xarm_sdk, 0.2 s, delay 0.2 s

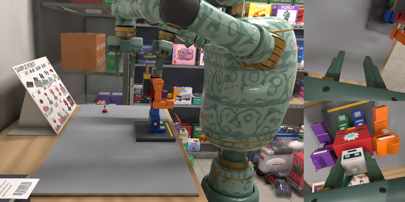R 340 -22 264, 22 1 -98, -3 100 0, 37. L 462 109 271, 0 1 -100, -100 -2 0, 38. Base. Camera 436 1020 416, -7 -97 -25, -100 6 5
right.set_servo_cartesian([340.2, -22.4, 263.7, 179.8, 12.7, -178.4])
right.set_gripper_position(288)
left.set_servo_cartesian([462.0, 109.4, 271.4, 179.9, 0.3, -88.6])
left.set_gripper_position(290)
base.move(0.0, 0.0, 0.0)

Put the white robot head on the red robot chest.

right.set_servo_cartesian([341.1, -22.0, 257.9, 179.8, 12.7, -178.4])
right.set_gripper_position(2)
left.set_servo_cartesian([462.0, 109.2, 271.4, 179.9, 0.3, -88.6])
base.move(-0.1, 0.0, 0.0)
